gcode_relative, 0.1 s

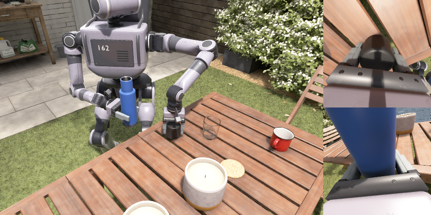R 386 134 789, 37 92 -11, 93 -38 1, 79. L 435 343 734, -1 0 -100, 2 -100 0, 73. Camera 1278 343 1428, -83 -6 -55, -7 100 1

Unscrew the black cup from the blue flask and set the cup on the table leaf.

T1 G91 G1 X0.0 Y0.0 Z0.0 A0.0 B0.0 C0.0 S55.0
T2 G91 G1 X0.1 Y-0.3 Z-1.6 A0.0 B0.0 C0.0 S55.0
